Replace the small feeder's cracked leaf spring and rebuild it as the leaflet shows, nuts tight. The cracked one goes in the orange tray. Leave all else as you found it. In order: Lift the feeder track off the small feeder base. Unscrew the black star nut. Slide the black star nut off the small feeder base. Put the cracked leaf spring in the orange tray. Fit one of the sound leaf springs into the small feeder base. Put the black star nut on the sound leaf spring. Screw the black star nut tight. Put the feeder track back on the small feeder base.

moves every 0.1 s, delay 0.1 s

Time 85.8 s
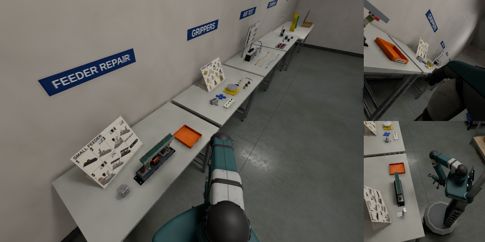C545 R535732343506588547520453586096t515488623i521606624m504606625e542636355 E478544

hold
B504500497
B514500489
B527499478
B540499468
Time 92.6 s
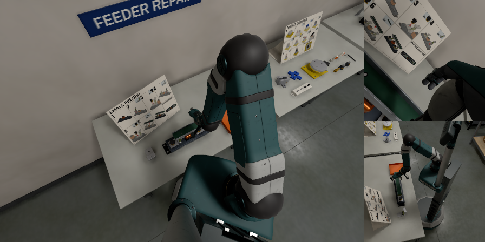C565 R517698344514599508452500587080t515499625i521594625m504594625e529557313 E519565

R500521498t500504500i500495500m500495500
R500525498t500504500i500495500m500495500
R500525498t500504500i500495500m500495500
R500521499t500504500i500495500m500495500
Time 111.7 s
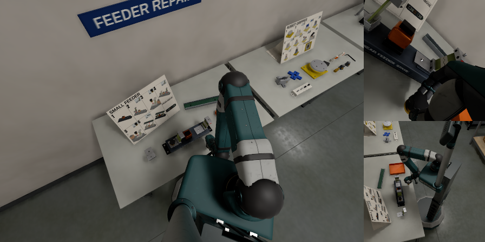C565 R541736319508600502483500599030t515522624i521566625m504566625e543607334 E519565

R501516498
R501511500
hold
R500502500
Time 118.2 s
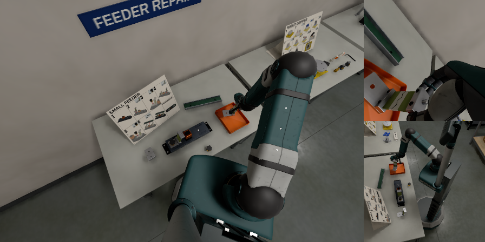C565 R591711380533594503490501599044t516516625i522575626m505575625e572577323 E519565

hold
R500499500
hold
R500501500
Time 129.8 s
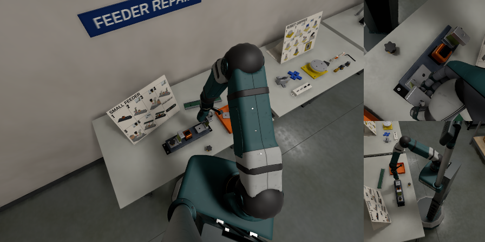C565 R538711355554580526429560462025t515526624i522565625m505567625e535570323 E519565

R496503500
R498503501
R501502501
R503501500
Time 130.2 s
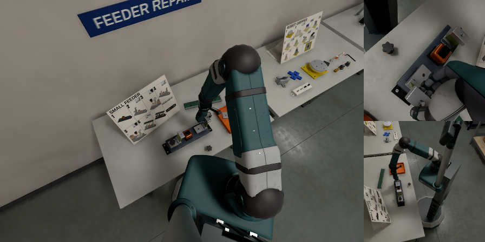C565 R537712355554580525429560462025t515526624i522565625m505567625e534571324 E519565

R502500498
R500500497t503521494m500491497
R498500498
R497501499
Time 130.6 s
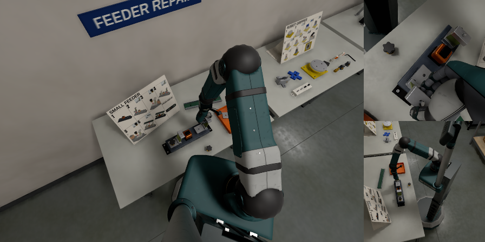C565 R537713355554580525429560462025t516526624i522565625m504567625e534572324 E519565

R499501500
R501502501
hold
hold
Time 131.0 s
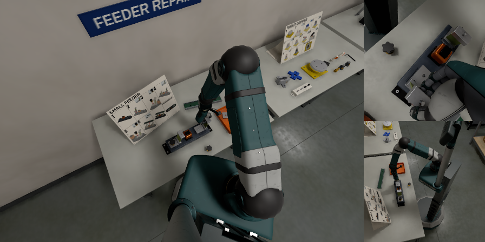C565 R537714355554580525429559462025t516526624i522565625m504567625e534572324 E519565

hold
R500502500501499500500
R500505500501497500500
R499504501501495500500
R497502503501494500500
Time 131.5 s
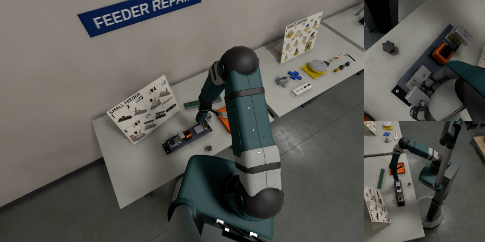C565 R537715355553580527430560461025t516526624i522565625m504566625e533573325 E519565

R498501500503496501500
R500500496505499501500
R503500491505503501500
R505500490504505501500
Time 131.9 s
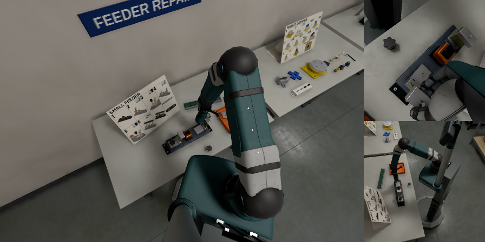C565 R536716355551579533432561459025t515526624i522564625m504566625e533573324 E519565

R503501495501502500500
R500502501499499500500
hold
hold
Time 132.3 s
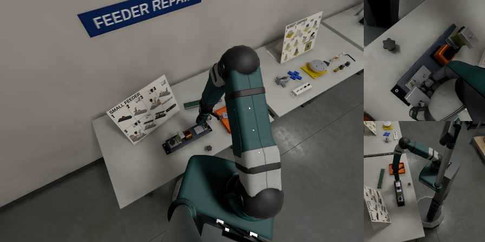C565 R537716354552579533430561463025t516525624i522564625m504566625e533573324 E519565

hold
Rt501511498i499493498m500496499
Rt500499500i500499500m500499500
R500499501t500498500i500502500m500502500
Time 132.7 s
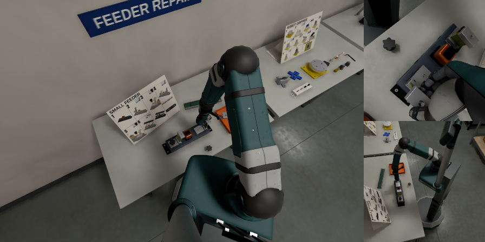C565 R537716354552579533430561462025t516525624i522564625m504566625e533573324 E519565

R500498500t500496500i500504500m500504500
Rt500491500i500512500m500511500
R499497499t500485500i500522499m500520499
R496492497t499488500i500517500m500516500
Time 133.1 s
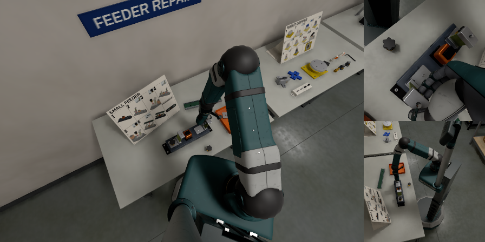C565 R537716354552579533430561463036t516520625i522571626m504571625e533572324 E519565

R492486495i499508500m500508500
R493479495500501500500i499500500m500501500
R496477495501504500500m500499500
R500489489504513502500
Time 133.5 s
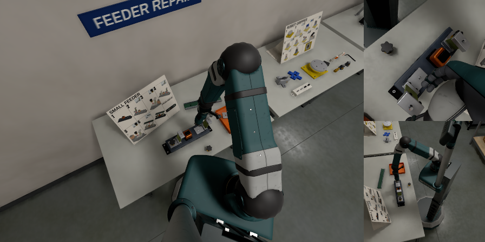C565 R535710352552579533430561463063t515508625i521587626m504586625e532567321 E519565

R503504484508523504500
R504514480510528506500
R504517479510530507500
R504518478510530508500
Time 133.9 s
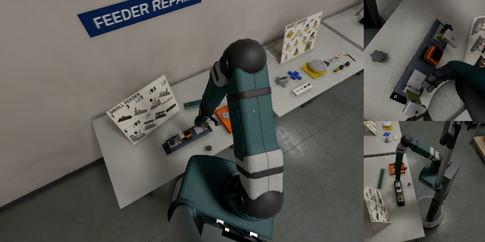C565 R535710346556579525420560490063t515508625i521586625m504586625e533565319 E519565

R505518478511530509500
R505518477511530511500
R505519477510529511500
R506519477510528512500
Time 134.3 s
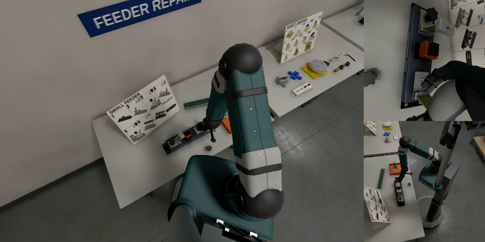C565 R537718336554583513419547535063t515508625i521586625m504586625e534571323 E519565

R506519477510528513500
R507520477510528514500
R507521477510528515500
R507521477510526515500
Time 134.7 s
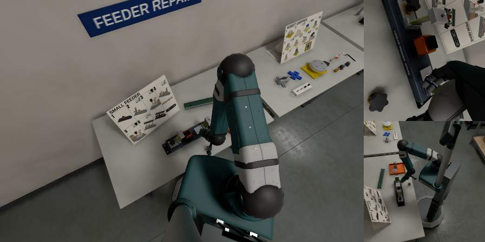C565 R540726327541591505435525571063t515508625i521586625m504586625e536584330 E519565

R507520479510523514500
R506518484508518511500
R504514489506512508500
R503509494503506504500
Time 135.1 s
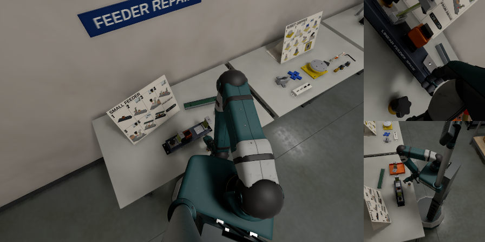C565 R541734318524597506459504591063t515508625i521586625m504586625e540605334 E519565

R501503497501502501500
R500500500
hold
hold
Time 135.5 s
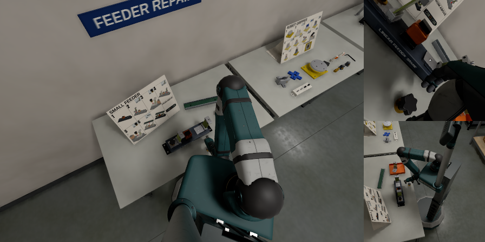C565 R542737317521597508465500594063t515508625i521586625m504586625e541610334 E519565

hold
R500508500t500504500i500495500m500495500
R500516500
R500518500t500504500i500495500m500495500
R499516500t500504500i500495500m500495500
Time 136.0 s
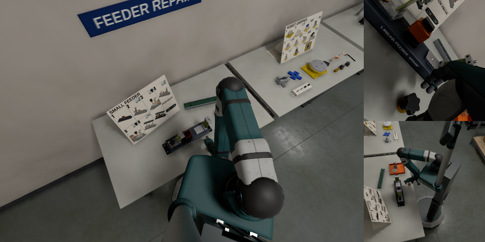C565 R542740317521597508465500594057t515510625i521582625m504582625e541613334 E519565

R499510500t500504500i500495500m500495500
Rt500504500i500495500m500495500
R500500500t500504500i500495500m500495500
Rt500504500i500495500m500495500
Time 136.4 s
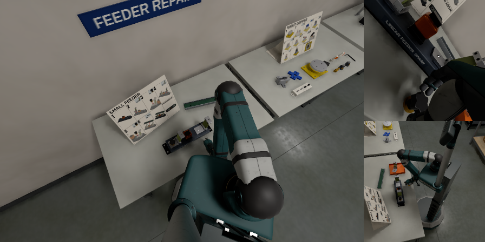C565 R542744317521598508464500593046t515515625i521576625m504576625e541617334 E519565

Rt500505500i500495500m500495500
Rt500505500i500495500m500495500
Rt500505500i500495500m500495500
Rt500505500i500495500m500495500
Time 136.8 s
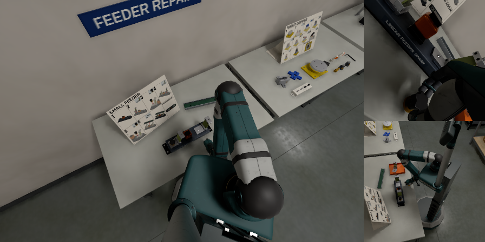C565 R542744317521598508464500593035t515520625i521570625m504570625e541617334 E519565

Rt500503499i500498499m500499499
Rt501511498i500494499m500498499
Rt501518496i500490497m500496498
Rt501520495i500488497m500494498
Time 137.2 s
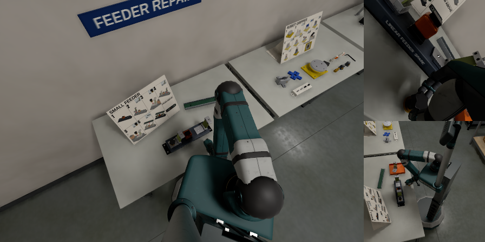C565 R542744317521598508464500593031t515522624i521568626m504568625e541617334 E519565

Ri500487496m500492498
R500499500
R500495500
R500490501
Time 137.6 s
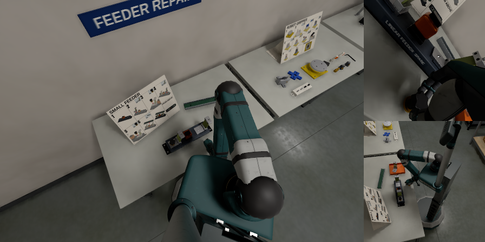C565 R542744317521598508464500593030t515522624i522567625m504567625e541617334 E519565

R498483504500499500500
R494477510500498500500
R488473521500496500500
R482472532500495500500
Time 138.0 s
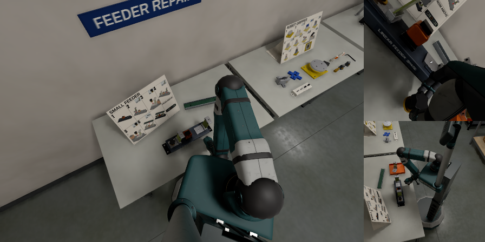C565 R540736320521598508463500593030t515522624i522567625m504567625e540609334 E519565

R478474540500494500500t503520496i499488497
R476478543500493500500
R475484543501493499500
R477491540501494499500
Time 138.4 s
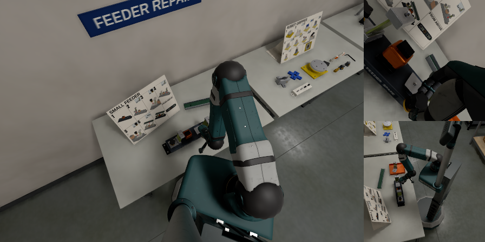C565 R531726336520597510454500589030t516522625i521568625m504567625e534591331 E519565

R483502529500496499500
R490511516500498500500
R495510507
hold
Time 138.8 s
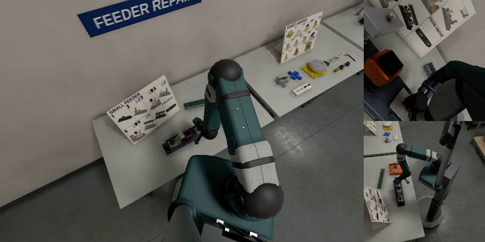C565 R525728347521597512450500586030t516522625i521568625m504567625e530588329 E519565

Rt501519495
hold
hold
R500502499
R500504498500499500500
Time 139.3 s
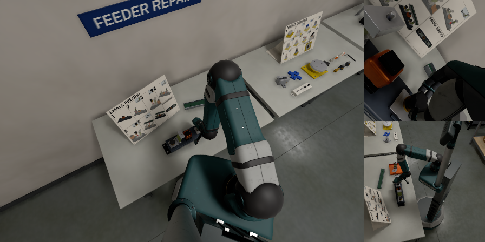C565 R525728347520597512450500586030t516522625i521568625m504567625e529589330 E519565

R500504499
R500504500
R500503500500500500500
R500503500500501501500
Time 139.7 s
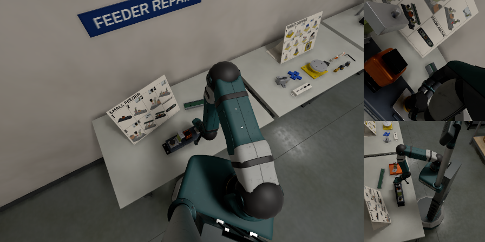C565 R525730347521597512449500586030t516522625i521568625m504567625e529590330 E519565

R501502500499504503500
R501500500497508505500
R502500500496512508500
R502500500496514509500
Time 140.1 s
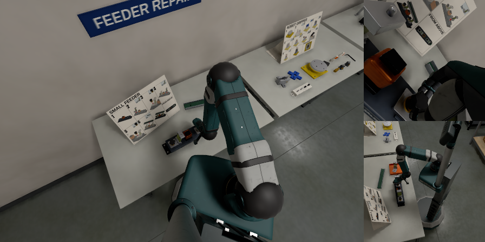C565 R525731347518598509454500589030t514523624i521568626m504568626e529591330 E519565

R502500500497514509500
R502500500497514509500
R502500500497515510500
R502500500497514510500
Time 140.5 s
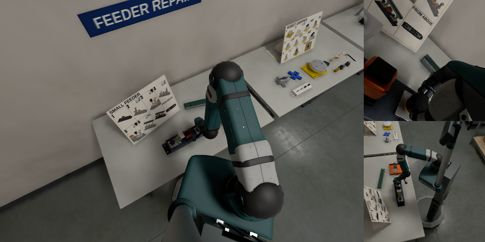C565 R525731347506600502472499596030t514523624i521568626m504568625e531590330 E519565

R502500499498513508500
R502500499499510507500
R501498499499506504500
R500497499
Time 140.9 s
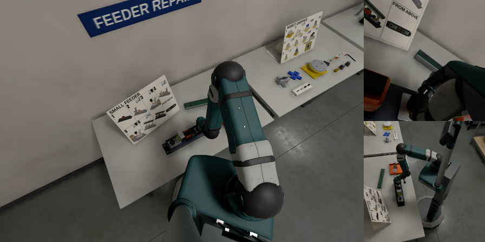C565 R525731348494600500490500600030t515523625i521568626m504568625e533591331 E519565

R500497499
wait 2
Rt501510498i499493498m500496499
R499498499t499500500i500499500m500499500
R499499499t500498500i500502500m500502500
Rt500496500i500504500m500504500
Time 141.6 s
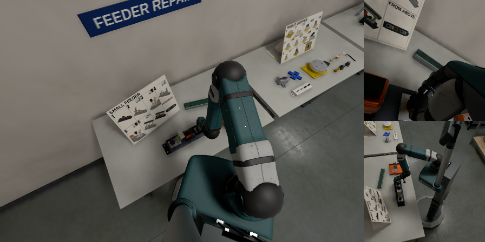C565 R525730347493600499492500600032t515522625i521569626m504568626e533590331 E519565

R499501500501497498500t500490499i500511499m500511499
R499501501502494496500t500487500i500517499m500518499
R499501502502491494500i500512500m500513500
R499501502502490493500t501495500m500506500
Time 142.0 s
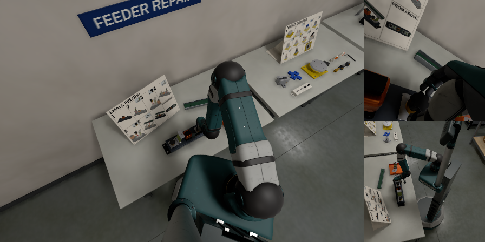C565 R525730348496600500488499599052t515513624i521580625m504580625e533591331 E519565

R498502502503489493500
R498502501503489493500i500499500m500499500
R499502501502491494500
R499501501502494496500
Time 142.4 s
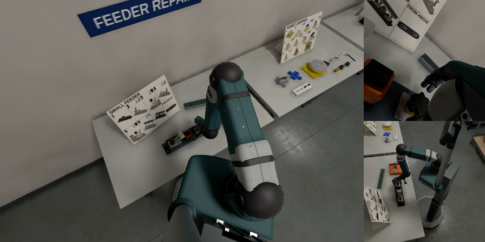C565 R525731349506600504473498596063t515508624i521586626m504586625e532592331 E519565

R499500500501497498500
hold
R500500500
R500500500500500500500
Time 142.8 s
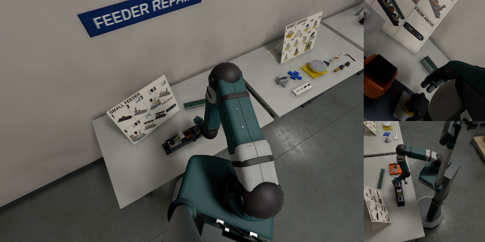C565 R525731349509599506467497594062t515508624i521585626m504585625e531592331 E519565

R500500501
R496499503
R492498507500499501500
R491498509
R492499510500500501500
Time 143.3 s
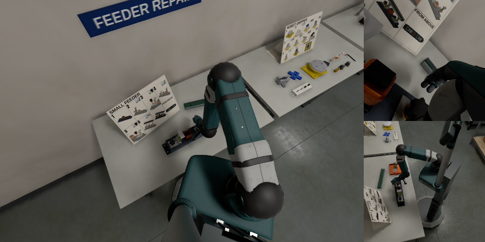C565 R523731351509599506466497594064t515507624i521585626m504585625e530591330 E519565

R491499510500500501500t500503500
R488499510500500502500t501507501
R489499514t500510501
R492500518t499513501
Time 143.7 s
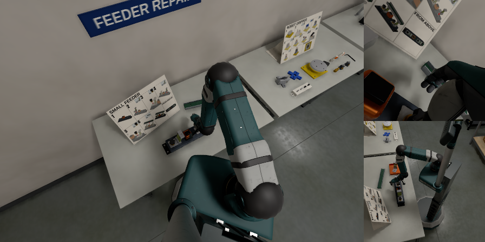C565 R519731354507600505466497594071t517499624i521585626m504585625e528591330 E519565

R499500520501500499500t496515500
R507500519t492515500
R514500512501500497500t489510499
R518501502501500497500t488502499
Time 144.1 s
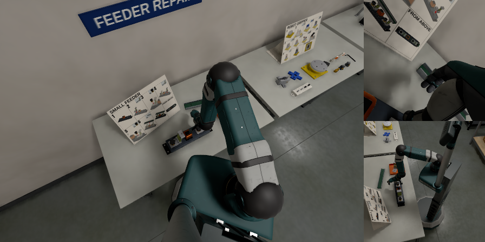C565 R520731361508600506467497594054t520516624i521585626m504585625e530591330 E519565

R518501492501500497500t492497499
R515501484t495493500
R507501478t498490501
R498501475499500501500t502488501
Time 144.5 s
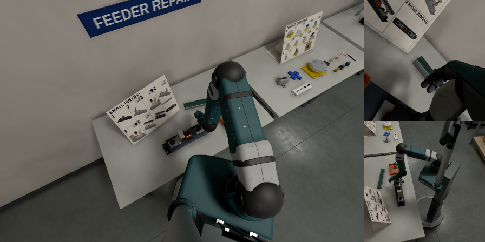C565 R527731358511599507467497594051t508519623i521585626m504585625e533591331 E519565

R486501481499499503500t505488501
R478500491499499503500t510491501
R477500506499499503500t513497501
R482500518t512504501
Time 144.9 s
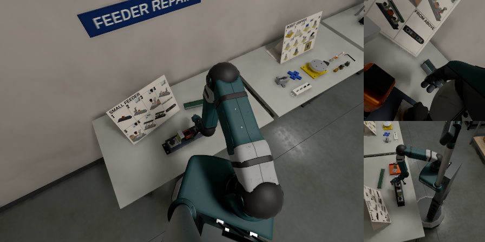C565 R520731352508600505466498594070t509500623i521585626m504585625e529591331 E519565

R494500525t508508501
R506500525501501499500t502510500
R517500516501501498500t497510500
R523500505501501497500t494507500
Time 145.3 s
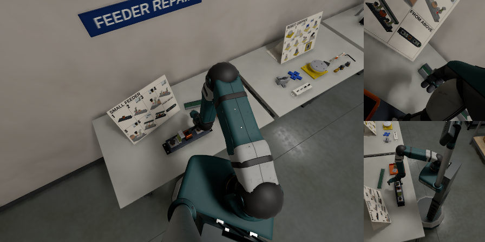C565 R520731361508600506467497594063t527507624i521585626m504585625e529591330 E519565

R522501490501500497500t492500501
R516502479t489493501
R504503472t489487501
R492503471499499501500t494483500
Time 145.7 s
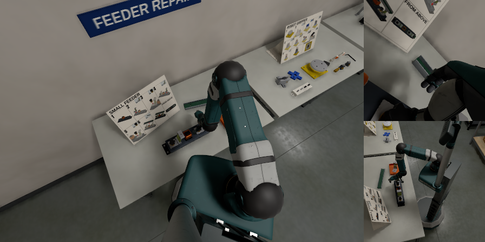C565 R527731358511599507468497595048t513522624i521585626m504585625e533591330 E519565

R482502481499499503500t502483500
R477500496499499504500t509489500
R479500511t512497501
R485500521t511503501
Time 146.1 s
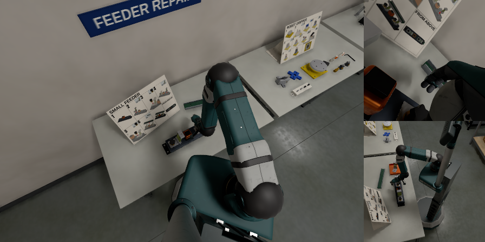C565 R520731353507600505466498594072t509499623i521585626m504585625e529592331 E519565

R498500526501500500500t507507501
R510500524501501498500t501510500
R519500513501501497500t495511500
R523501500501501497500t488508500
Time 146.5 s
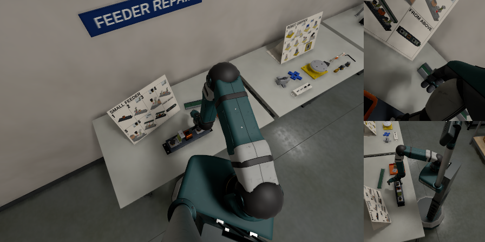C565 R521731362508600506467497594064t530506624i521585626m504585625e530591330 E519565

R520502485501500497500t486500500
R513502476t488492501
R501502474500499500500t492487501
R492502478500499501500t498485501
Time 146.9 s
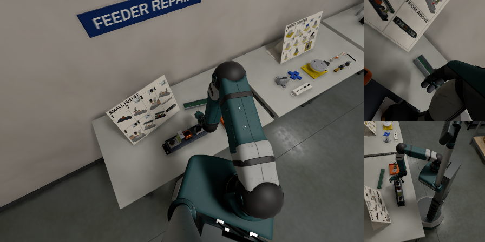C565 R527731357511599506468497595053t511518624i521585626m504585625e533591331 E519565

R488502486500499502500t504488500
R489501494t509494501
R494500493500500501500t510499501
R499500490t510503501
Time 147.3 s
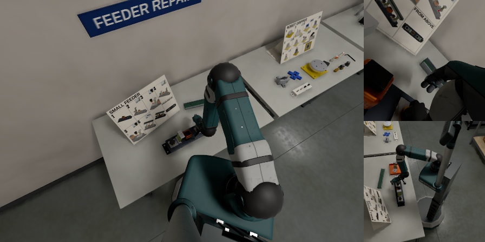C565 R523732352509599506466497594070t509501623i521585626m504585625e530592331 E519565

R504500491t508505501
R508499495t502505500
R507499498500501499500t499504500
Rt498503500
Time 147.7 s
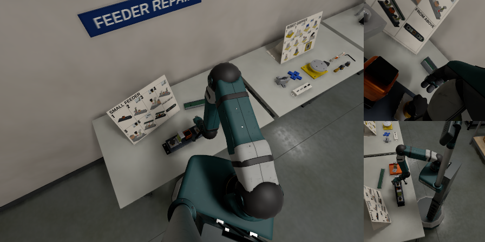C565 R524731349509599507467497594064t517506624i521585626m504585625e530592331 E519565

hold
Rt499501500
R500500501
R502500505
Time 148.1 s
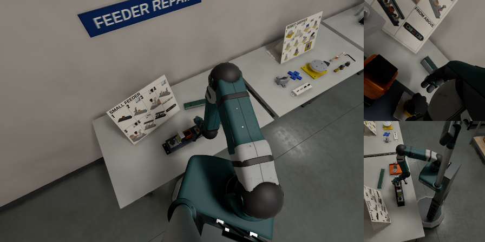C565 R525732349509599506467497594062t515508624i521585626m504585625e531592331 E519565

R503501510500500499500
R498501510
R492500506500500501500
R487499504500499502500
